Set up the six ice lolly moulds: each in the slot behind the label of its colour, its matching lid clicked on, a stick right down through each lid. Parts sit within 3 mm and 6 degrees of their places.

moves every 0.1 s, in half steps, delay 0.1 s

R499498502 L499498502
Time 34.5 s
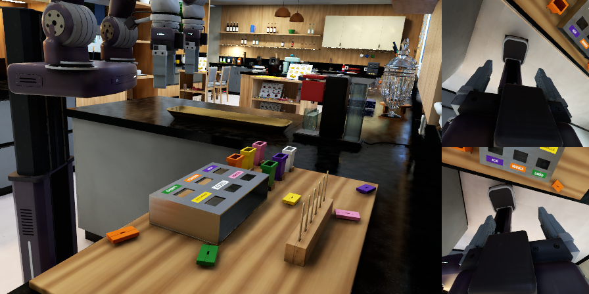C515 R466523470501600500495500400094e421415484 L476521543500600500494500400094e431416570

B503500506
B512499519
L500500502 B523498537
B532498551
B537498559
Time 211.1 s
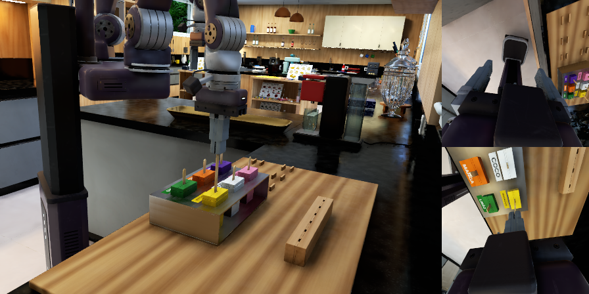C515 R501552427500600500589500454001e482433453 L481521580500600500554500416094e427419576

R497544505
R497554505
R497558505
R497554505
R497542505
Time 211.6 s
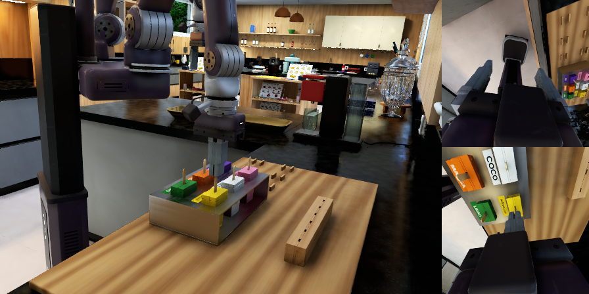C515 R501567428500600500589500454001e487444446 L481521580500600500554500416094e427419576

R497530505
R497514503
hold
R497504503
hold
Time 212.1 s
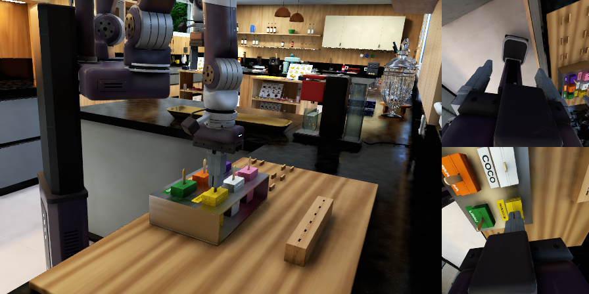C515 R501571428500600500589500454001e488447445 L481521580500600500554500416094e427419576

R497504503500500500540
R497504503500500500540
R499502502500500500540
R500498500500500500538
hold
hold
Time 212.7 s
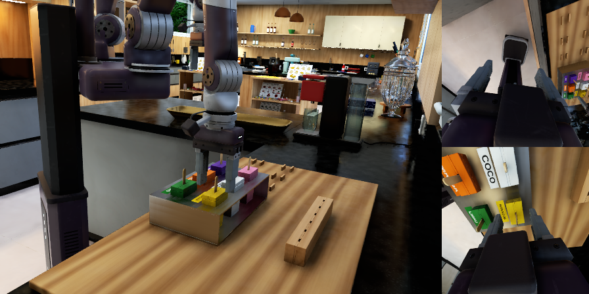C515 R501571428500600500589500454075e488447444 L481521580500600500554501416094e427419576

R499494502
R498482500
R498464500
R497442503
R494424508
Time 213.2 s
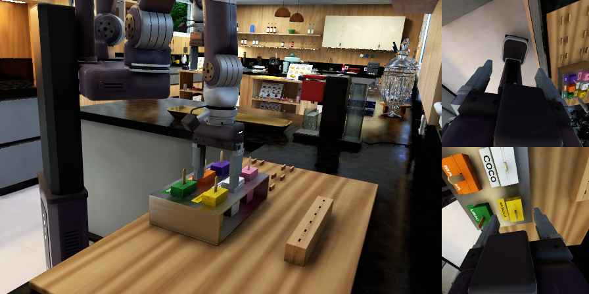C515 R501566428500600500589500454075e486441448 L481521580500600500554501416094e427419576

R484416520
R475416533
R467426543
R465438545
R472456537
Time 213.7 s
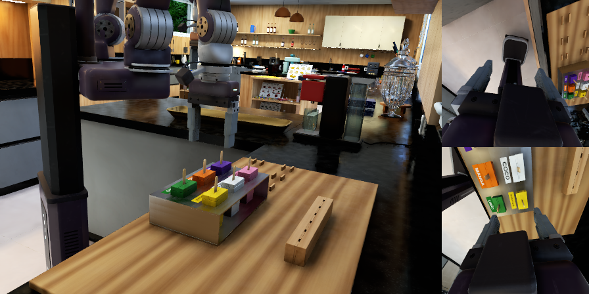C515 R495545435500600499589499454075e475424462 L481521580500600500554501416094e427419576

R479472525
R489486513
hold
hold
hold
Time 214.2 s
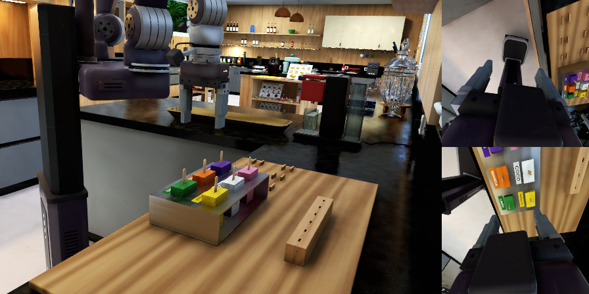C515 R492540440500600500589500454075e472422466 L481521580500600500554501416094e427419576

hold
hold
hold
hold
R499498502
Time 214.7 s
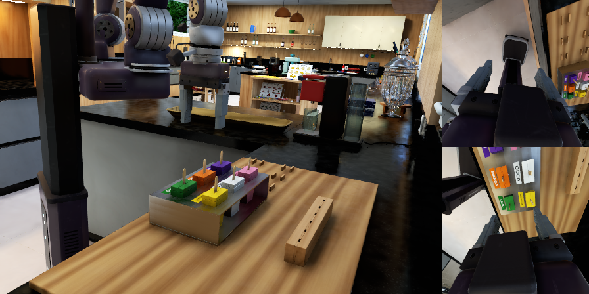C515 R492540440500600500589500454075e472422466 L481521580500600500554500416094e427419576

hold
hold
hold
hold
hold
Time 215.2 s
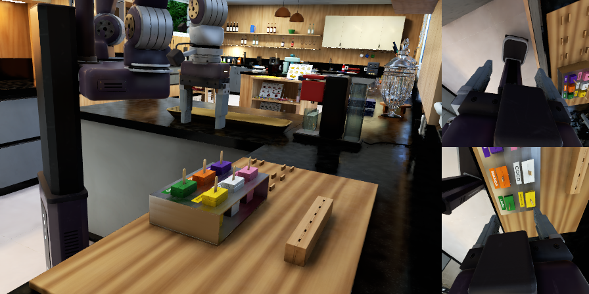C515 R492540440500600500589500454075e472422466 L481521580500600500554501416094e427419576

done
